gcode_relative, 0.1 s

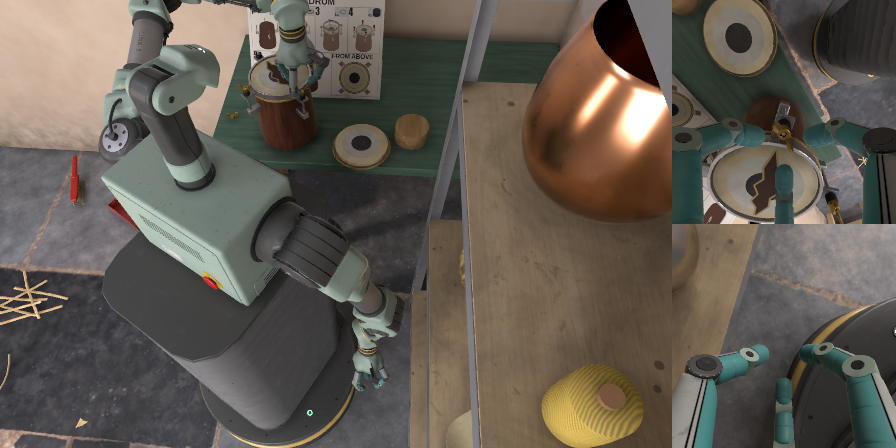R 88 -315 333, -34 -25 -91, -28 95 -15, 36, tips 0 -26 146, 22 13 147, -22 13 147. L 478 149 1016, 0 0 -100, -90 -44 0, 41, tips 0 29 133, 25 -14 133, -25 -14 132. Base. Camera -223 -482 1839, 42 33 -85, 56 -83 -4

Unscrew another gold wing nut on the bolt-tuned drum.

T1 G91 G1 X0.0 Y0.0 Z0.0 A0.0 B0.0 C0.0 S35.8
T2 G91 G1 X0.2 Y-0.1 Z-7.3 A0.0 B0.0 C0.0 S19.2
T2 M100 (thumb) 0.0 -5.1 0.0
T2 M100 (index) -0.9 0.5 -0.7
T2 M100 (middle) 0.9 1.5 -0.7
